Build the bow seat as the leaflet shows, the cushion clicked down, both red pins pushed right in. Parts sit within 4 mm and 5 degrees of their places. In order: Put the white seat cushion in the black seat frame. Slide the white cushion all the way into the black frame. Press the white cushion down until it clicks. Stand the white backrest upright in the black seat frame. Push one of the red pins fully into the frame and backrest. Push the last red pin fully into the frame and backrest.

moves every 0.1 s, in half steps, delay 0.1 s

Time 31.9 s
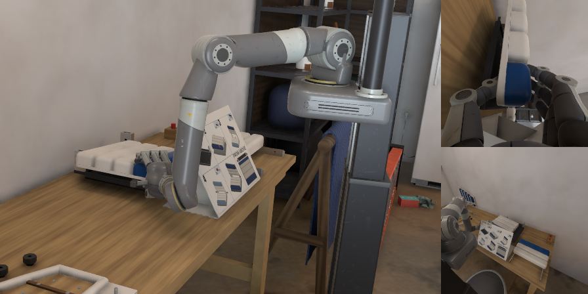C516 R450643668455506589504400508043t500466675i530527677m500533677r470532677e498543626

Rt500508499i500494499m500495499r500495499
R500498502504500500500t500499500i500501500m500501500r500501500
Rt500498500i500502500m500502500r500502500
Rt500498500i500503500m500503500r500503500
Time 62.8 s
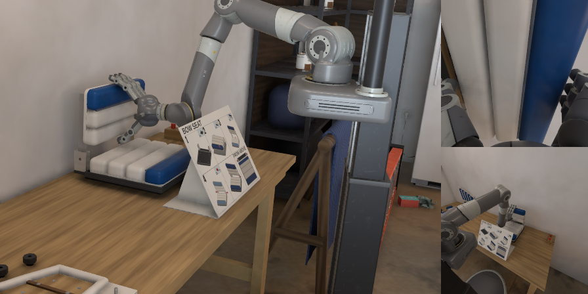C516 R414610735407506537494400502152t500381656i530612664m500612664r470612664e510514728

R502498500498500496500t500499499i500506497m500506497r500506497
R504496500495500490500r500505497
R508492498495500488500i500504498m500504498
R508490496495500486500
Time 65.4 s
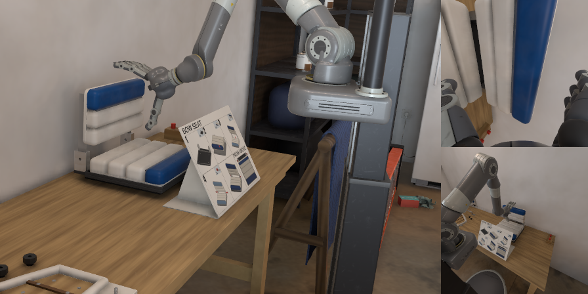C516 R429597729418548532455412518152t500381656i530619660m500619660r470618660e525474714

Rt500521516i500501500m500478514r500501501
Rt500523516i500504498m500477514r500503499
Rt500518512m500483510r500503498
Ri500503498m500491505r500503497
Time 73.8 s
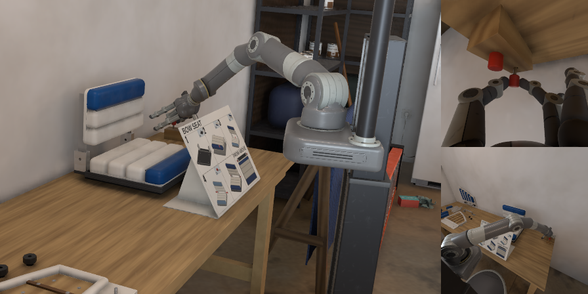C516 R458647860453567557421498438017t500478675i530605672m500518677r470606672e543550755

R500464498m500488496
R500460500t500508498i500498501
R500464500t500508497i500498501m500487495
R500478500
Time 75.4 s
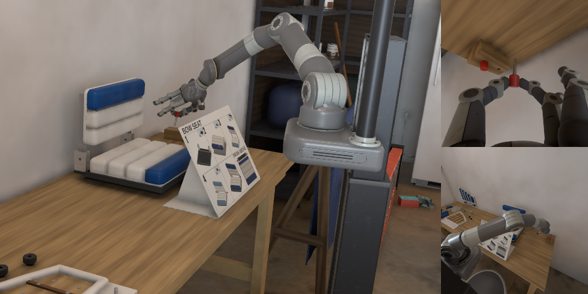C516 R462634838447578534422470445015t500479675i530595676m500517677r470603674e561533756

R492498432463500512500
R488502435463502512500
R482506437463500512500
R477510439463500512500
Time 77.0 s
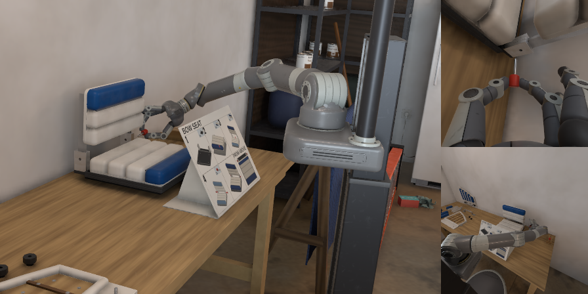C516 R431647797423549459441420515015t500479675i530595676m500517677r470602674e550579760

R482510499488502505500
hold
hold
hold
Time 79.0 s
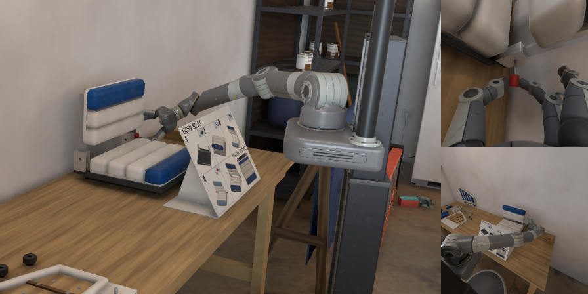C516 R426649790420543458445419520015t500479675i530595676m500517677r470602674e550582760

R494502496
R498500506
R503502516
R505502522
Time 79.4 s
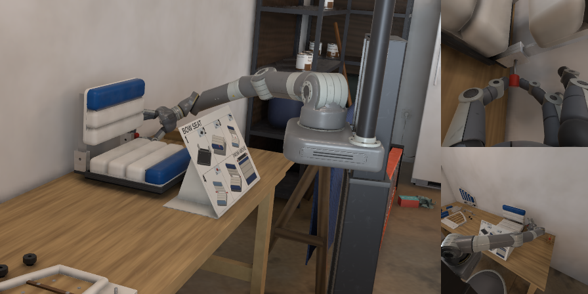C516 R426649791421543457445419519015t500479675i530595676m500517677r470601675e548583759

R503502518
R501500510
R498500506
hold
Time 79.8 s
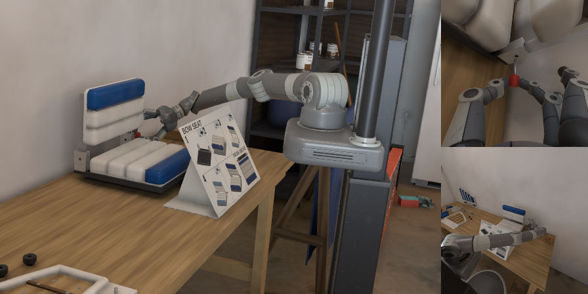C516 R427649793422544456445419518015t500479675i530595676m500517677r470599675e546584758

hold
R494502500494502492500
R490502497492500492500
R488504493494500492500
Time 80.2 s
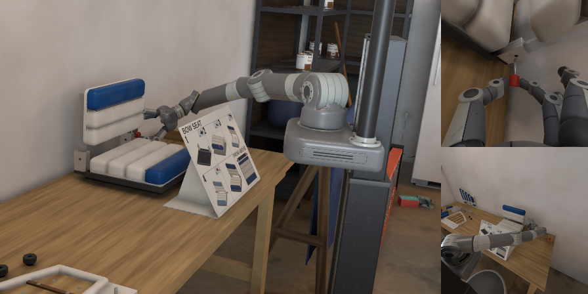C516 R427648793422543455444419519015t500479675i530595676m500517677r470599675e545585757

R487504489
R487504485
R485502483
R485502483
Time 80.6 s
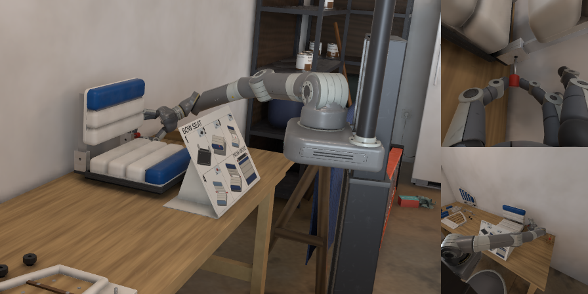C516 R426649792420542457445419522015t500479675i530595676m500517677r470601675e548584759

hold
hold
hold
R490502495
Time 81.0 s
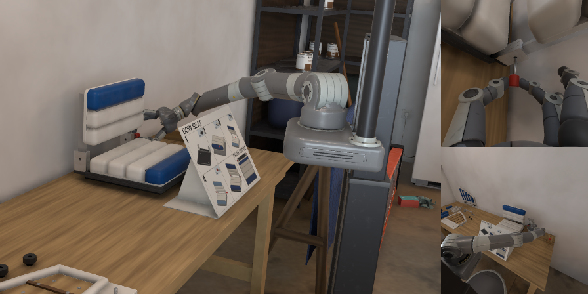C516 R426649792420542457446419523015t500479675i530595676m500517677r470601674e549584759

R492500502
R495502510
R497504512
R496504508
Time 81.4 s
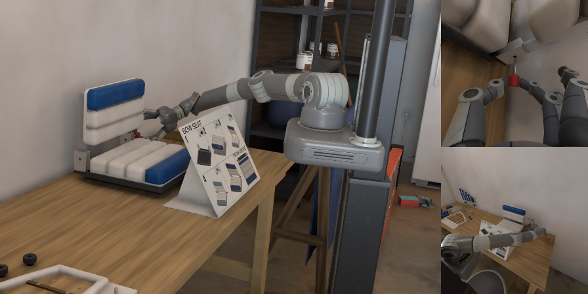C516 R426649793421542456446418520015t500479675i530595676m500517677r470598676e545586757

R496504506
hold
hold
R492504500491502484500
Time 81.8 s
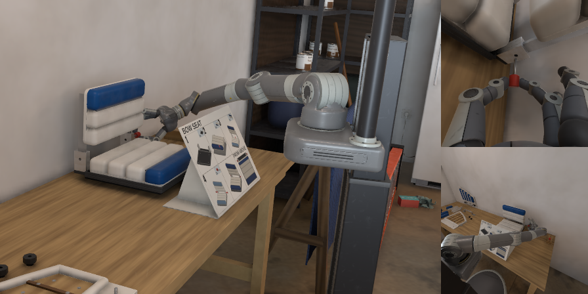C516 R427649794421543455445418518015t500479675i530595676m500517677r470598676e544586757

R490502499489502481500
R486504493
R483506487
R483508483
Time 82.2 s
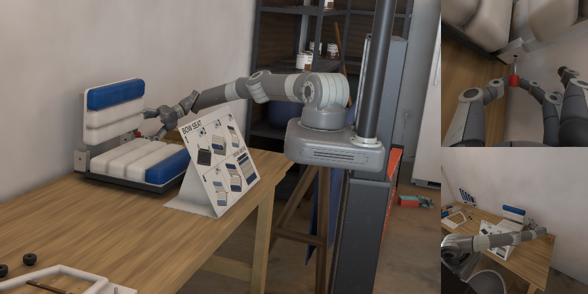C516 R427648793421543456445419520015t500479675i530595676m500517677r470598676e545585758

R483506481
R481506483
R481506485
hold
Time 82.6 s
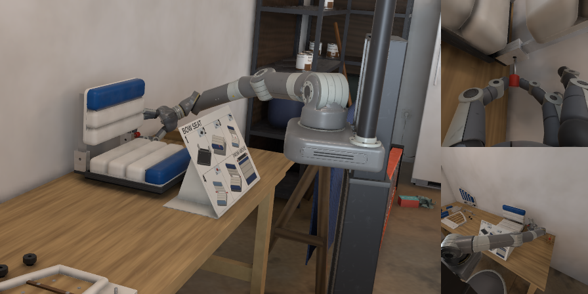C516 R426648792420542457445419523015t500479675i530595676m500517677r470599676e548583759

hold
R486506495
R488506501
R492508508
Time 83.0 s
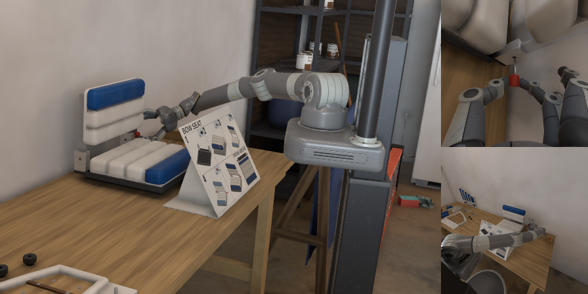C516 R426648793420542457446419522015t500479675i530595676m500517677r470597677e547584759

R495508510
R492508508
R492508504
R492508502
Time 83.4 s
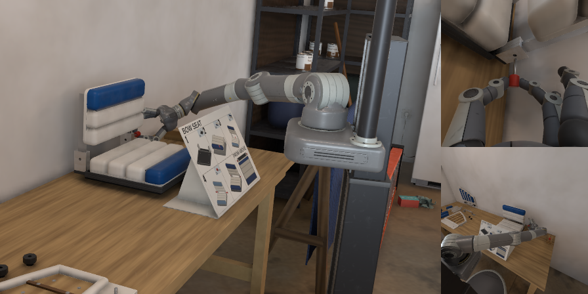C516 R427648794421542455446418518015t500479675i530595676m500517677r470595678e542587756

hold
hold
R490516497485504477500
R487520491482504473500
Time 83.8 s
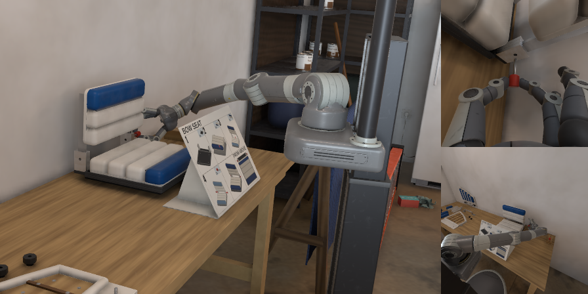C516 R427648794422543455445418518015t500479675i530595676m500517677r470596677e541588755

R483520485482504473500
R481518481
R483516477
R483514475
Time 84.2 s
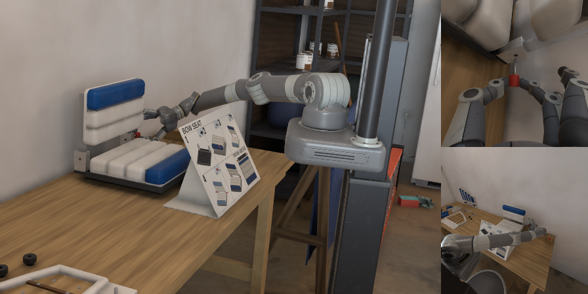C516 R426649794420542457446418519015t500479675i530595676m500517677r470598676e545586757

R480516473
hold
hold
hold
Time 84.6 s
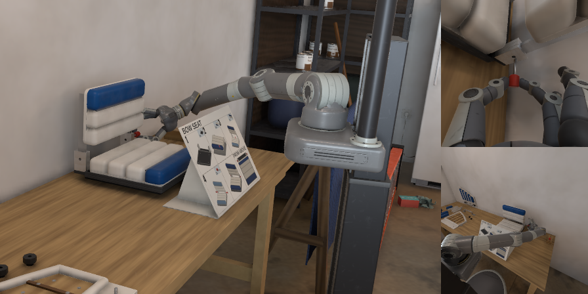C516 R426648793420542457446419522015t500479675i530595676m500517677r470596677e547584759

R483524487
R486524493
R488526499
R490524497e396570424
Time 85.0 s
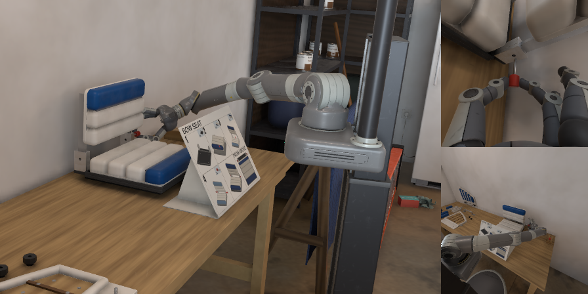C516 R426648794421542456446418518015t500479675i530595676m500517677r470595678e542588755

R492512504500500498500e500498502 B500500500
hold
hold
R496500494493504488500e546444540
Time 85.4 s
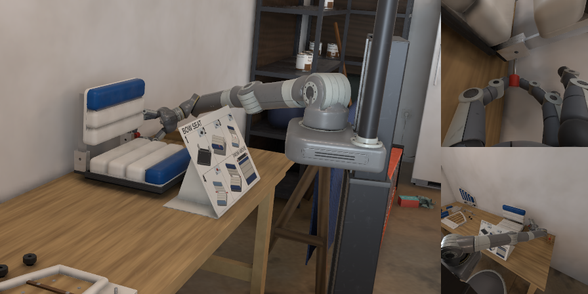C516 R426649796420539455450415515015t500479675i530595676m500517677r470594678e536595750

hold
R501498490
R507496490
R512496491
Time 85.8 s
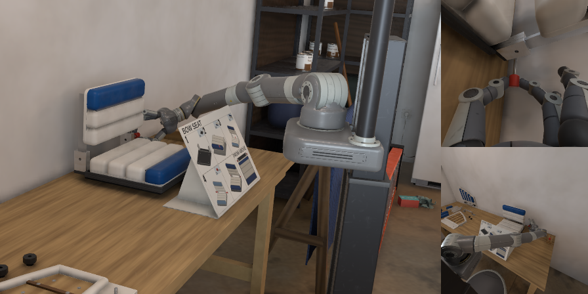C516 R426649795419539457450415517015t500479675i530595676m500517677r470598676e545588757

R514500497496500492500
R510498503498500500500
R500496508498498506500
R495500512498500508500
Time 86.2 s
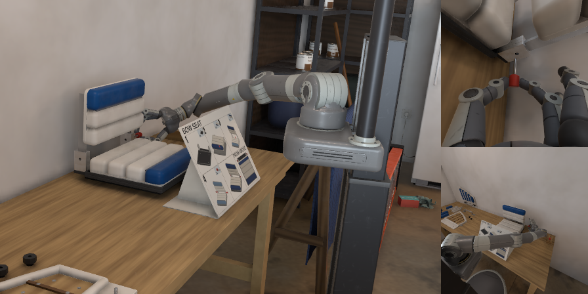C516 R428649796419538456450415518015t500479675i530595676m500517677r470602674e546588758

hold
hold
R500498500
R498500498
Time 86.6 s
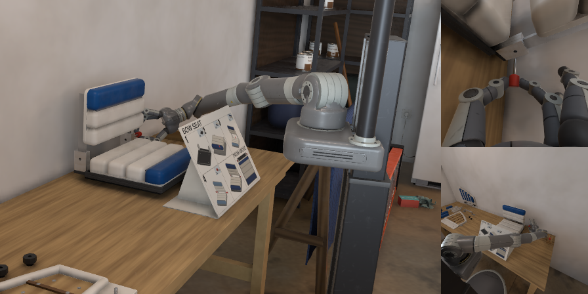C516 R427649797418536456452415519015t500479675i530595676m500517677r470602674e545590756

R498500498500498502500
R498500496502498506500
R496502492503496510500
R498502492505494510500
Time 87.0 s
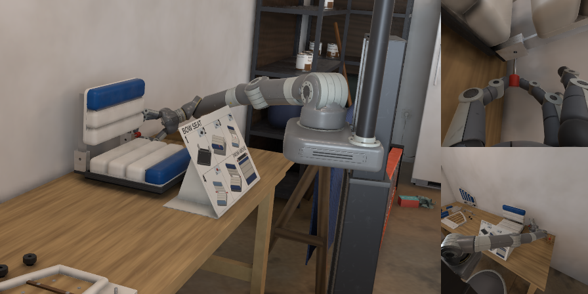C516 R427649796417534455455412517015t500479675i530595676m500517677r470602674e543592755

R496504492505494510500
hold
hold
hold
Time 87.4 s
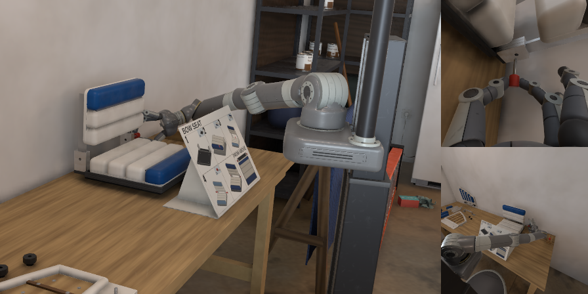C516 R426649795417531453458410514015t500479675i530595676m500517677r470602674e540595753

hold
R498500492500502500500
R495498484
R497496486
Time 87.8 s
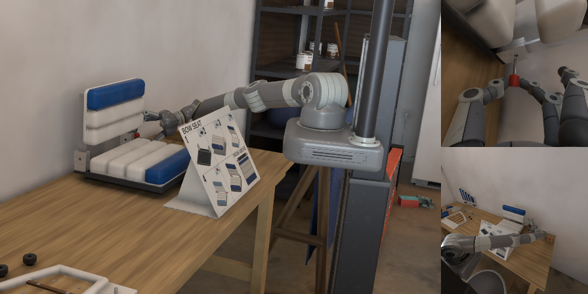C516 R426649793417531454459410515015t500479675i530595676m500517677r470602674e544592756

R495500486
R495500486
R497498488
hold
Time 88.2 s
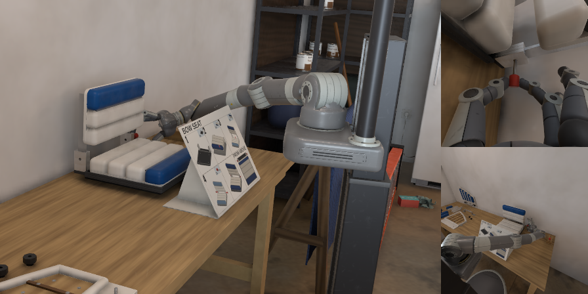C516 R425649791417531454459410515015t500479675i530595676m500517677r470602674e548590758

R498500494500500498500
hold
hold
R493500484
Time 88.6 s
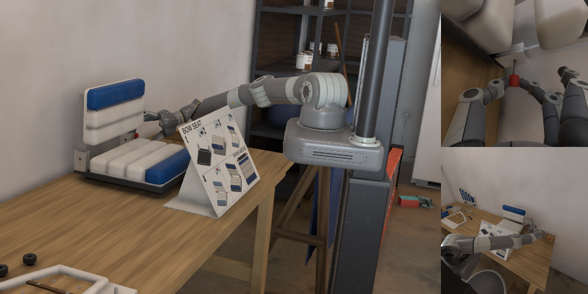C516 R425649791417532455458411515015t500479675i530595676m500517677r470602674e548590758

R489500475
R488500469
R486500465
R484500465
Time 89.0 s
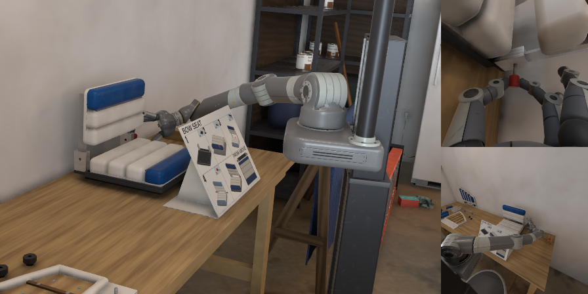C516 R423649787416532455458411515015t500479675i530595676m500517677r470602674e551588759

R484500465
R486500467
R488500471
R488500473
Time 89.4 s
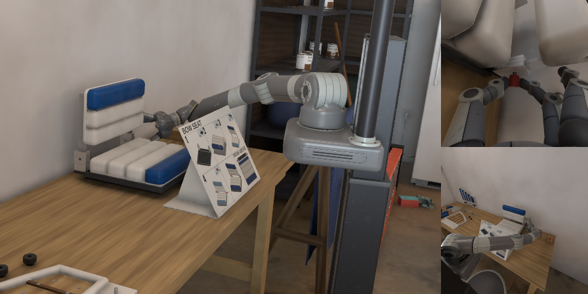C516 R421649782417532455458411515014t500479675i530595676m500517677r470602674e552586760

R488500473
hold
hold
R491500482
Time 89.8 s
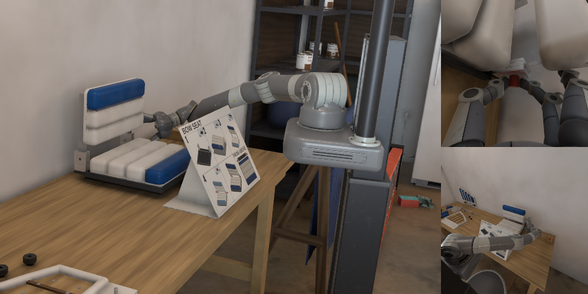C516 R421649782416532456458410515014t500479675i530595676m500517676r470602674e553586760

R493500486
R496500492
R498500494t500516493m500475489r500505497
R498500496t500506498m500491497r500502499
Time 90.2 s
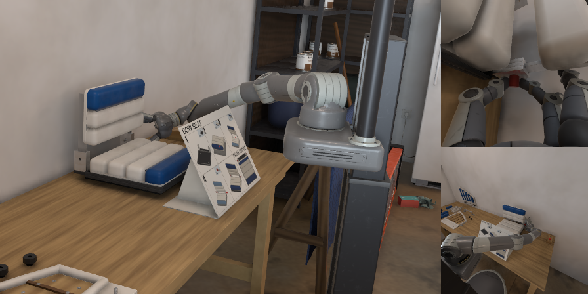C516 R421649782417532455458411515014t500479675i530595676m500517676r470602674e552586760

Rt500499500m500501500r500499500
R500500496t500498500m500502500r500499500
Rt500497500m500503500
R498500496t500496500m500503500r500501500
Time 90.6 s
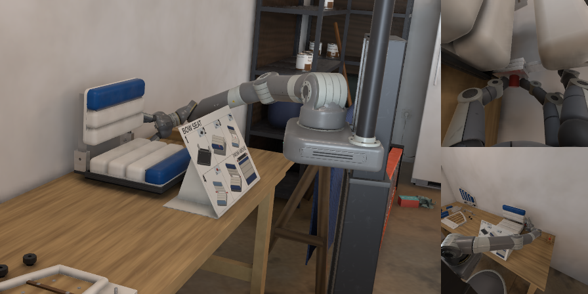C516 R421649782417532454458411515020t500477675i530595676m500520677r470601674e552587760

Rt500496500i500505497m500504500r500505498
Rt500496500m500503500
Rt500496501
hold
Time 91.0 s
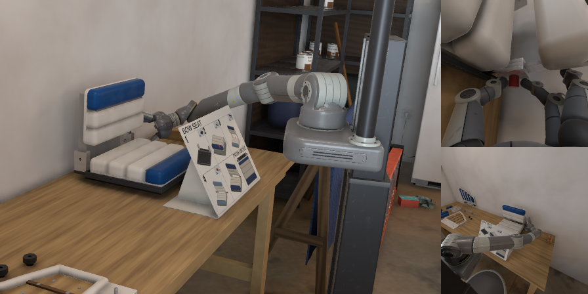C516 R421649782417532454458411515027t500473675i530600673m500523677r470605673e551587760

Ri500501500
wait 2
R500500498t500499500
R500500502t500496500i500507496m500503500r500507495
R509500520t500495501i500515491m500504501r500508495
R518500539t500495501i500516490m500506501r500514490
R525494551498502500500t500498500i500515489r500510493
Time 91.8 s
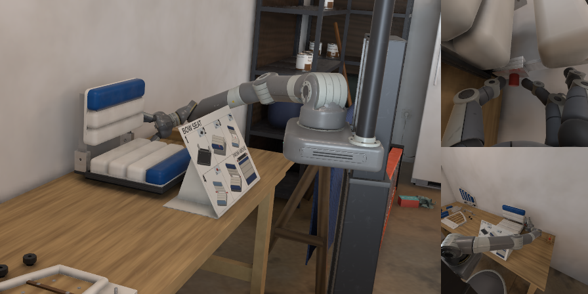C516 R423649784417532454458411515034t500469676i530611668m500526678r470609669e550588759

R531486550494506498500i500510492r500507495
R543466544488514497500i500507494m500502500r500506495
R554448535482520495500r500506495
R560442531478524493500
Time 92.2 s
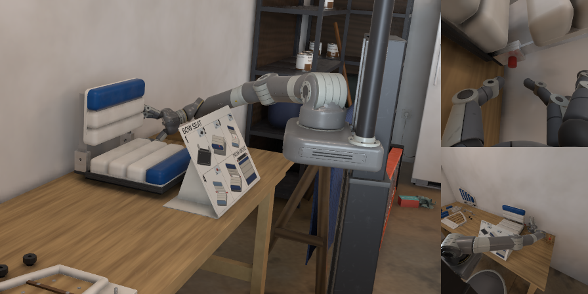C516 R430644795414530459458413524039t500468676i530623658m500530678r470619662e560583763

R560446529473524491500r500504496
R560452529473524491500
R560458531476524493500r500503497
R556464533476524493500r500503497
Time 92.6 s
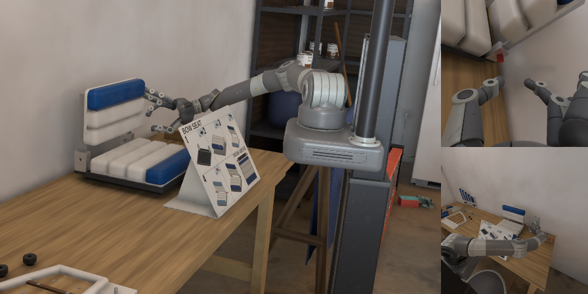C516 R442634801410529468459421545040t500468676i530624657m500531678r470621660e575573766

R552470535473524491500
R550478537473524491500
R546484539476526493500
R542492542475526491500r500503497
